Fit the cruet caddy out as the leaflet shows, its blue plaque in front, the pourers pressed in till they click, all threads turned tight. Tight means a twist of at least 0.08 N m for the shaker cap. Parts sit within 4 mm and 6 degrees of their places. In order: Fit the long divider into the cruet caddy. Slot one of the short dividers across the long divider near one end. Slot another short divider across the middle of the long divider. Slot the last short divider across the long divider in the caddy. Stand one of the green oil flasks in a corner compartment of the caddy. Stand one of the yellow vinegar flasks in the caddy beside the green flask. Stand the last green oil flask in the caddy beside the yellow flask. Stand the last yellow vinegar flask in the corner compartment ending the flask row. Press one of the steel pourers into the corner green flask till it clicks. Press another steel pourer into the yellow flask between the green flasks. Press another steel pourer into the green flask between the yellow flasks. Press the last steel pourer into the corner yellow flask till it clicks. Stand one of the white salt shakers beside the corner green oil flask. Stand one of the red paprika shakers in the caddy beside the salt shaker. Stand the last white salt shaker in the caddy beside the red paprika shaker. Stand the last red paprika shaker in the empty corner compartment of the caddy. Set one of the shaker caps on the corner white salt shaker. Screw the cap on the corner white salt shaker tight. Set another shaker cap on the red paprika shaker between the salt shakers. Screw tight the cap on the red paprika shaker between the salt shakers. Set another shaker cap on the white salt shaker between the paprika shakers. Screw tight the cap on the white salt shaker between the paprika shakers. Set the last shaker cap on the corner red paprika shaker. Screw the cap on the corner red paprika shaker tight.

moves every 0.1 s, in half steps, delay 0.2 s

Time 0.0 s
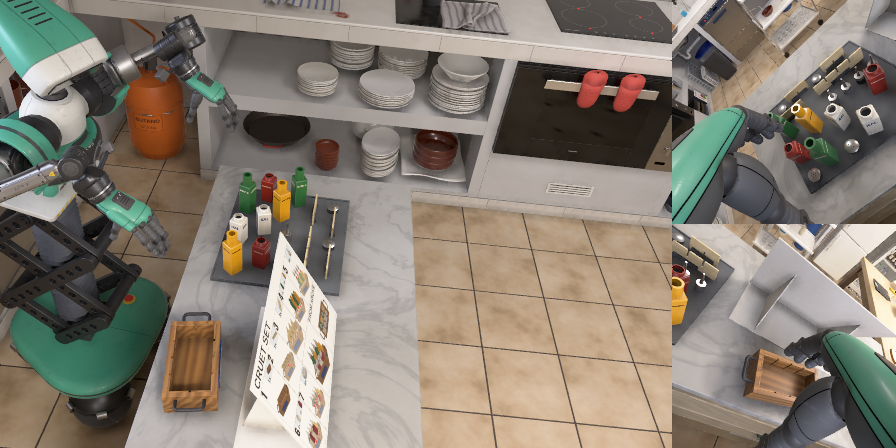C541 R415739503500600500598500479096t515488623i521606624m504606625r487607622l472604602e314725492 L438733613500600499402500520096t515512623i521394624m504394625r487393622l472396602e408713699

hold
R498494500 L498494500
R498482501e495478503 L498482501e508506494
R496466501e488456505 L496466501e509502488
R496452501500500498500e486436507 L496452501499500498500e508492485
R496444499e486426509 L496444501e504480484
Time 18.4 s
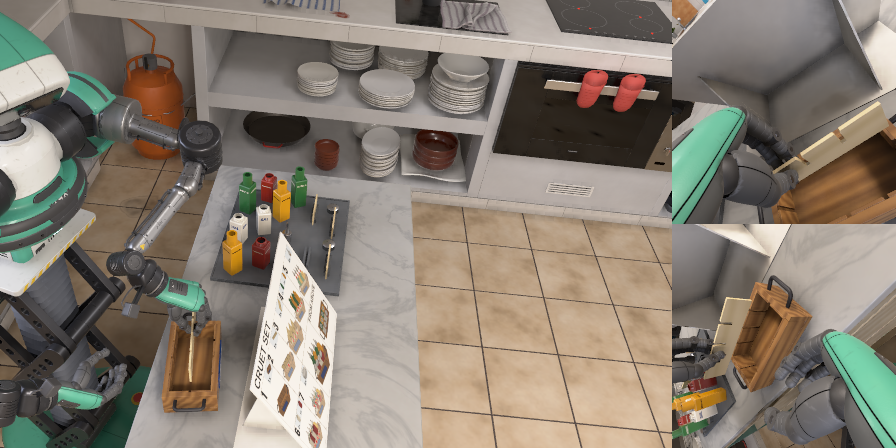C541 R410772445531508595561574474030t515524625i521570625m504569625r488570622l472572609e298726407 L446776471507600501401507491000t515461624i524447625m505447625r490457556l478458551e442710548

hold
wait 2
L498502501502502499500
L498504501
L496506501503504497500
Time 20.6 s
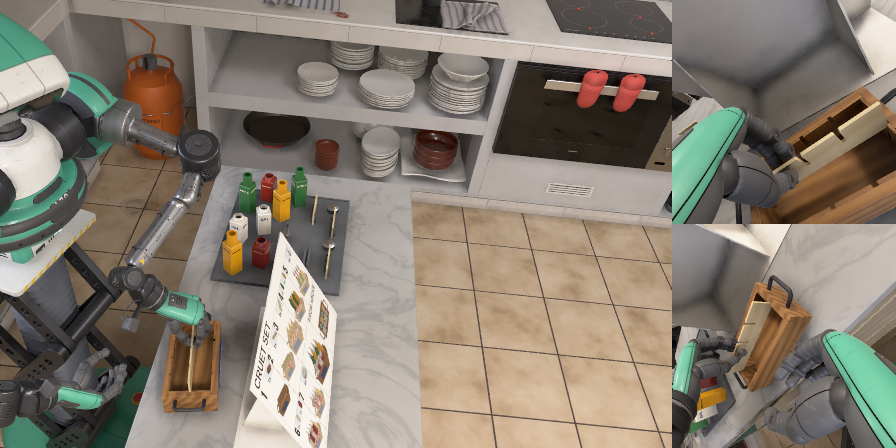C541 R410772446531508595561574474030t515524625i521570625m504569625r488570622l472572609e297726407 L446785472509600500401509493000t515461624i524447625m505447625r490457556l478458551e442714547

L500528500
L500532500
L502536500498500501500
L500534500
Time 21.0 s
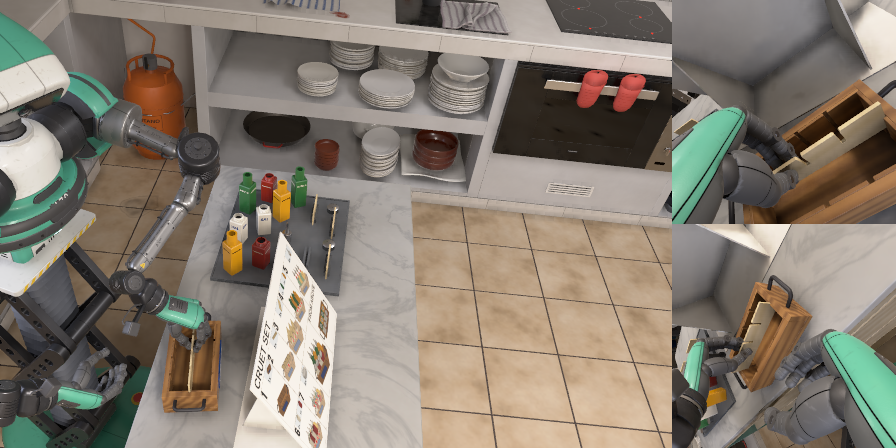C541 R410772446531508595561574474030t515524625i521570625m504569625r488570622l472572609e297726407 L446789472509600500401509493000t515461624i524447625m505447625r490457556l478458551e441716547

L502522500
L500508502t502481492m500510495
hold
hold
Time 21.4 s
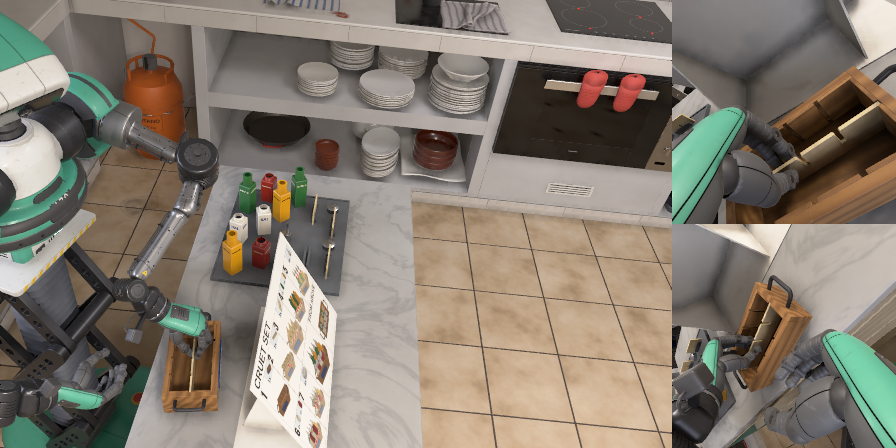C541 R410772446531508595561574474030t515524625i521570625m504569625r488570622l472572609e297726407 L446795472508600499401508493000t515461624i524447625m505447625r490457556l478458551e441719547

hold
L500500500t501490497i499506498m500505498
L500498500t501500500i500501500m500501500
Lt500501500i500499500m500499500
L500498500t500501500i500498500m500498500e501492496
Lt500501499i500498499m500498499
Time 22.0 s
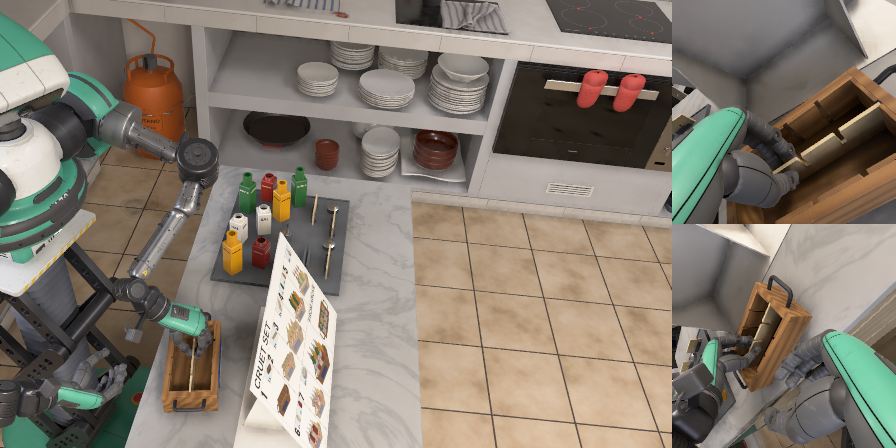C541 R410772446531508595561574474030t515524625i521570625m504569625r488570622l472572609e297726407 L446795472508600499401508493001t515462624i524446626m505447626r490457556l478458551e441719547

Lt500502500i500497500m500497500
Lt500504500i500495500m500495500r500501504l501502502
L500498500l500501503
Li500497500m501497500r500502507l501502506
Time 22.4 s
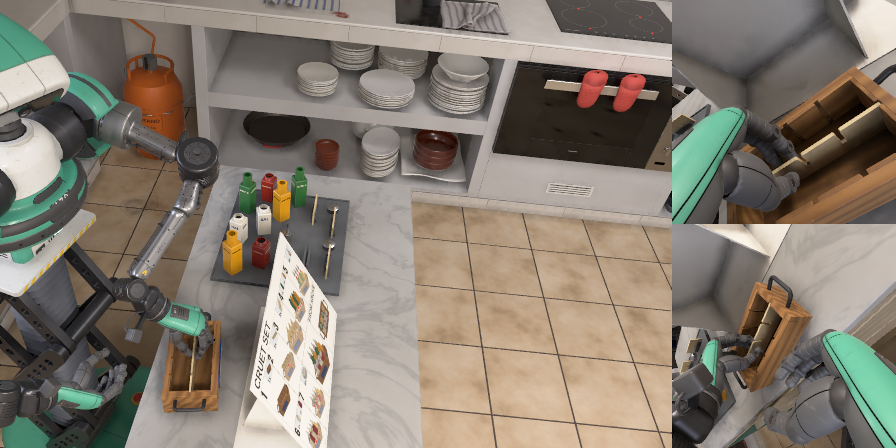C541 R410772446531508595561574474030t515524625i521570625m504569625r488570622l472572609e297726407 L446794472508600499401508493005t515464624i524443625m505444625r490457556l478458551e441718547

Lm501498500l500500504
L500492500r500499503l500500502
L500460500r500500502l500500502
L501424502r500500502
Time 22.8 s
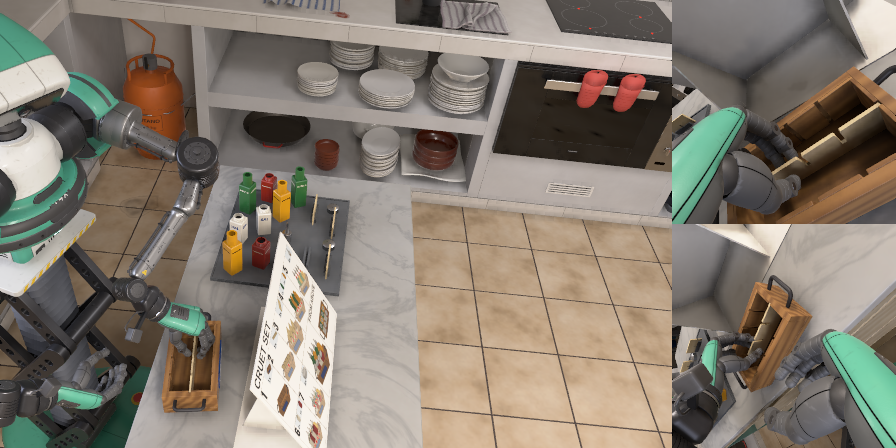C541 R410772446531508595561574474030t515524625i521570625m504569625r488570622l472572609e297726407 L446794472508600499401508493012t515467624i524440625m506440625r490459563l478460557e441718547

L503396503502502500500r500501502e512448517
L505388505l501500501e512440519
L508384508501502502500e511438523
L511386513500502502500e509444529
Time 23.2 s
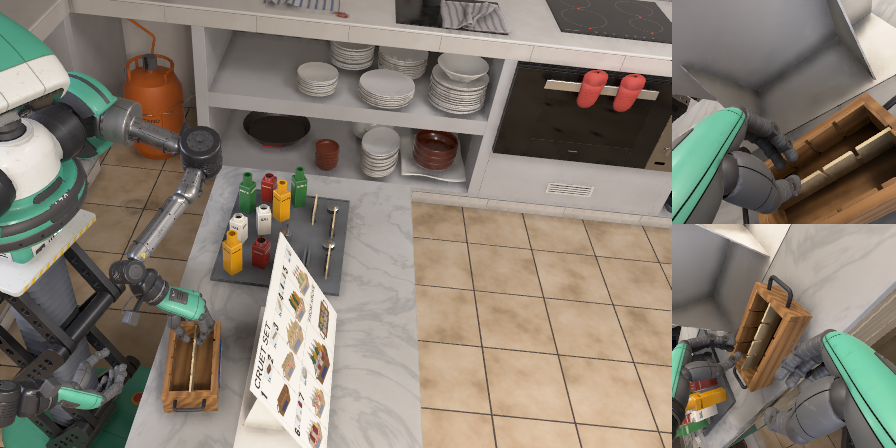C541 R410772446531508595561574474030t515524625i521570625m504569625r488570622l472572609e297726407 L446779472508600499401508494013t515467624i524440625m506439625r490459565l478460558e443713549

L516386518500502502500l500501501e507446532
L521388524501504502500t500503500i500497500m500498500e505446540
L529392534
L539402544t500502500m500498500
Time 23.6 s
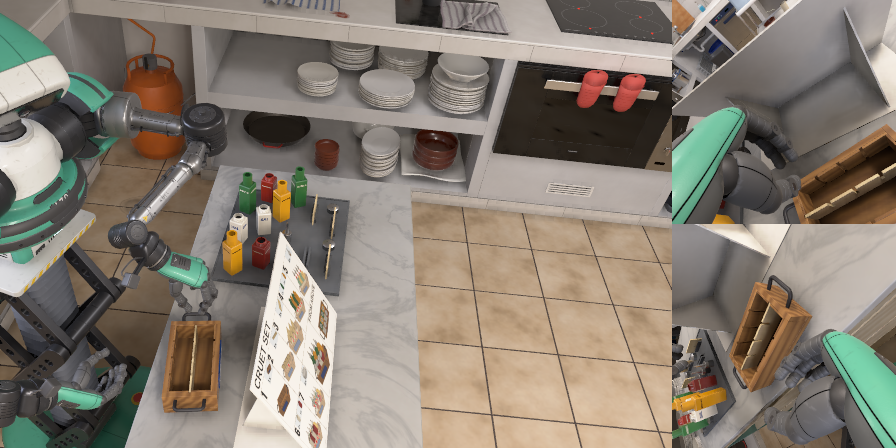C541 R410772446531508595561574474030t515524625i521570625m504569625r488570622l472572609e297726407 L449756475507600499400507496013t515467624i524440625m506439625r490459566l479461559e444701555

L550418559501502502500
L561436570
L569460580500504502500e493488597
L574480586e488496600
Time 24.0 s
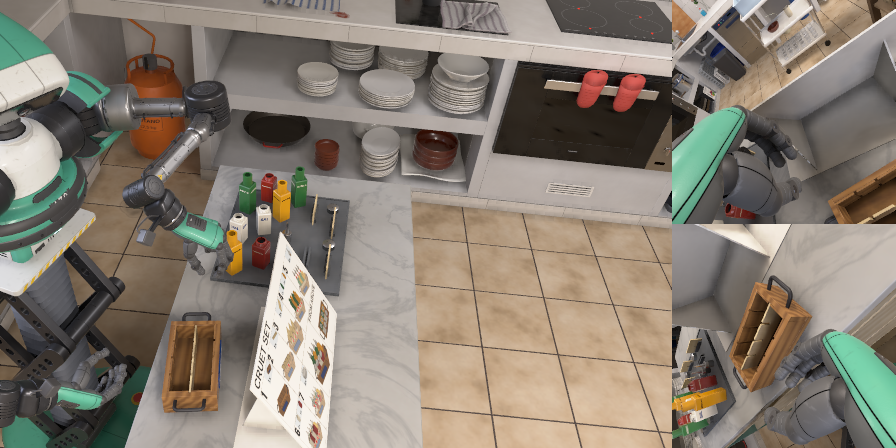C541 R410772445531508595561574474030t515524625i521570625m504569625r488570622l472572609e298726407 L457737484506600499400506498018t515470624i524437625m506437625r490459566l479461560e445692566

L575490590e483504597
L575494590502502500500e479508588
L575498590501502502500e476512585
L576496588501502502500e474512576
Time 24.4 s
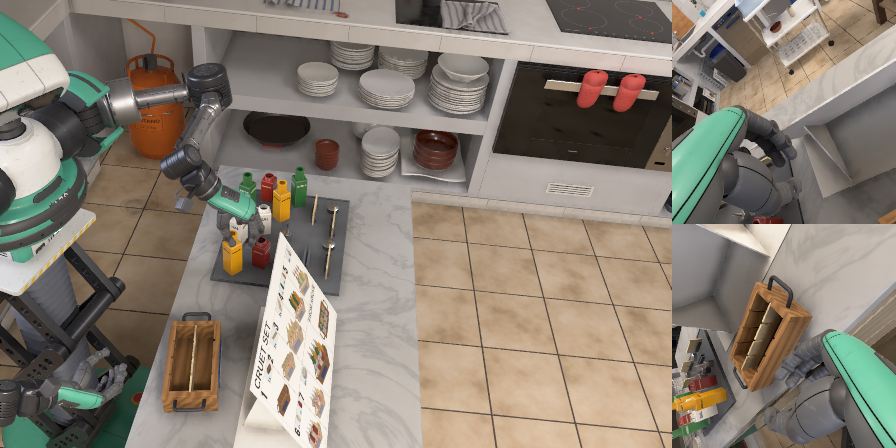C541 R410772446531508595561574474030t515524625i521570625m504569625r488570622l472572609e298725407 L472733502505600499400505499018t515470624i524437625m506437625r490459566l479461560e443691585

L577494589e472512567
L575498590500502500500e471512559
L575498590500504500500e470510555
L576494588500504500500
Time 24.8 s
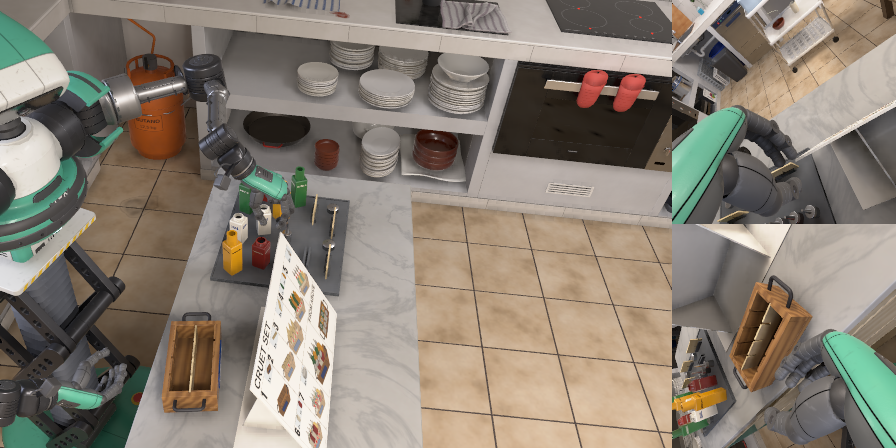C541 R410772446531508595561574474030t515524625i521570625m504569625r488570622l472572609e298725406 L487732519504600499400504501018t515470624i524437625m506437625r490459566l479461560e438694601

L576496588500502502500
L575500590500502502500
L574510588
L571526583502502500500
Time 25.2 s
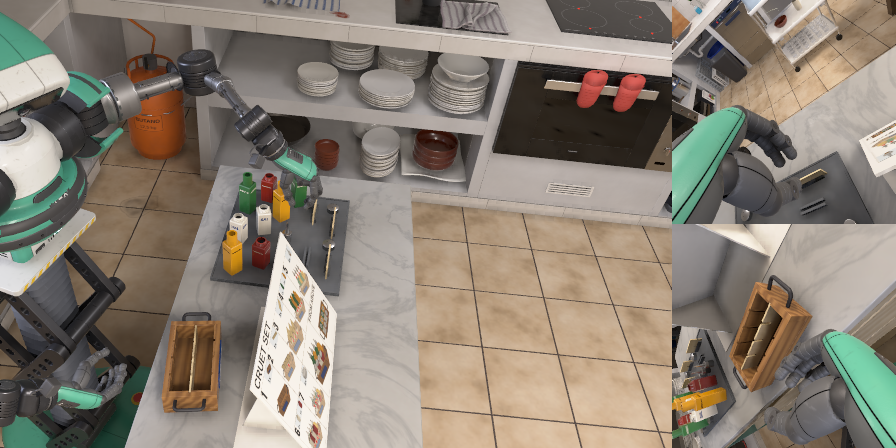C541 R410772446531508595561574474030t515524625i521570625m504569625r488570622l472572609e298726407 L502732537503600499400503503018t515470624i524437625m506437625r490459566l479461560e433696610

L562552575502502500500
L552574564500502500500e493518511
L542594549500502500500e494520509
L532604537500504500500e500522502
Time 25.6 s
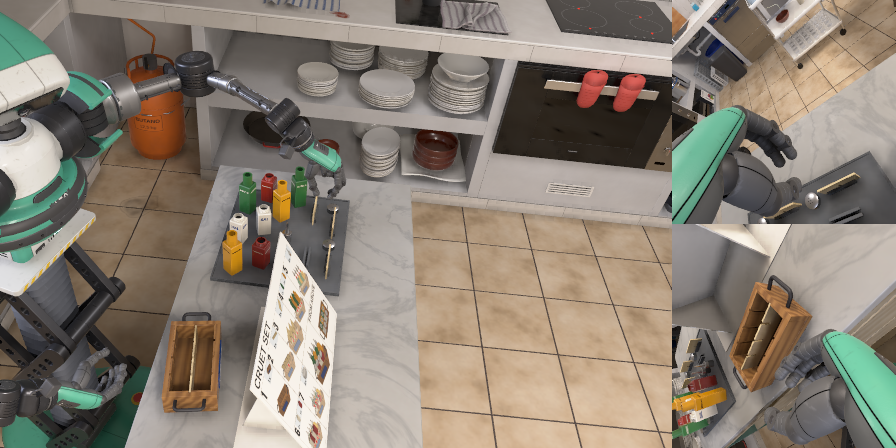C541 R410772446531508595561574474030t515524625i521570625m504569625r488570622l472572609e298726407 L516739553502600500400502505018t515470624i524437625m506437625r490459566l479461560e430699614

L521614526
L514614518500502500500
L508616510500502500500
L505616505500502500500
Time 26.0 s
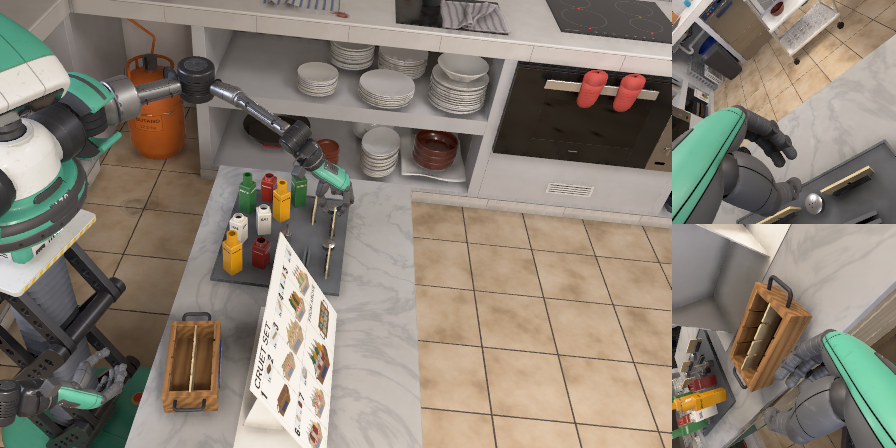C541 R410772446531508595561574474030t515524625i521570625m504569625r488570622l472572609e297726407 L522759560501600500400501507018t515470624i524437625m506437625r490459566l479461560e430703615

L501608502500502500500
L500594500500502500500
L499558498
hold
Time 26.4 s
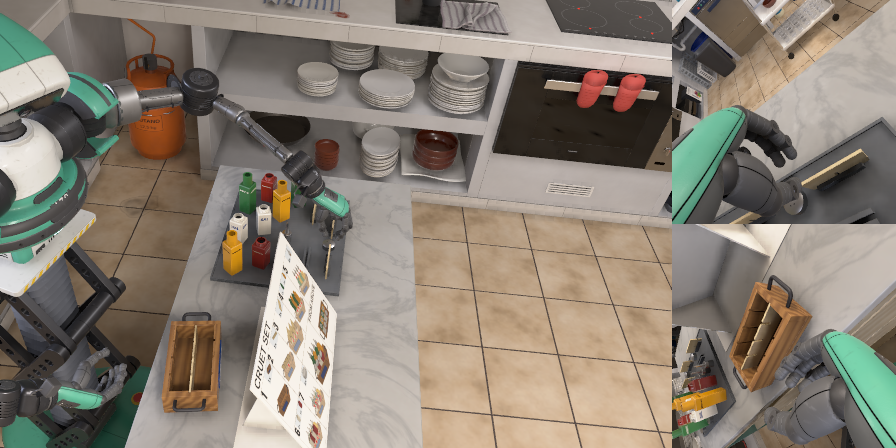C541 R410772446531508595561574474030t515524625i521570625m504569625r488570622l472572609e297726407 L523782562500600500400500508018t515470624i524437625m506437625r490459566l479461560e431711612

hold
hold
hold
hold
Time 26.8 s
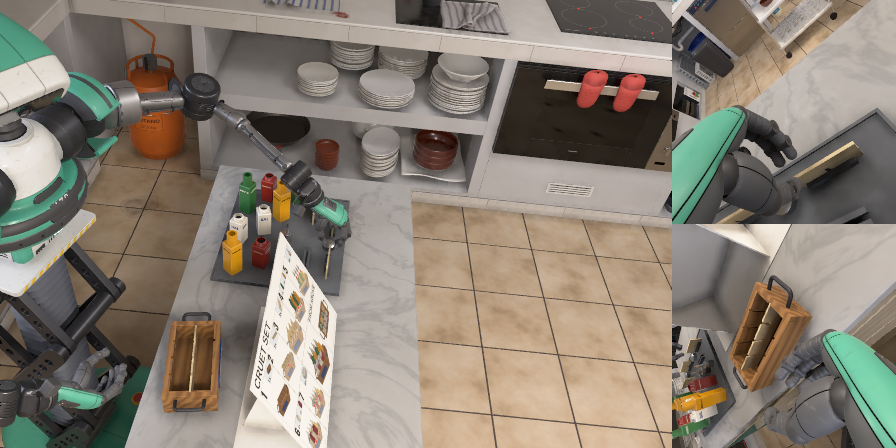C541 R410772446531508595561574474030t515524625i521570625m504569625r488570622l472572609e297726407 L523787562501600500400501509018t515470624i524437625m506437625r490459566l479461560e432713611

L500518498
L500536498e507506487
L499546498
L500538500
L498526500
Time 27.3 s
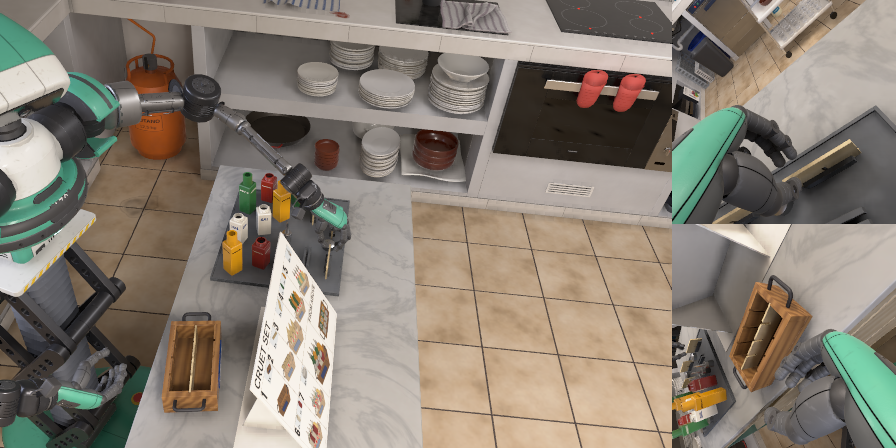C541 R410772446531508595561574474030t515524625i521570625m504569625r488570622l472572609e297726407 L523790561500600500400500509018t515470624i524437625m506437625r490459566l479461560e433714610

hold
L500500500
Lt500498500i500502500m500503500
Lt500496500i500505500m500505500
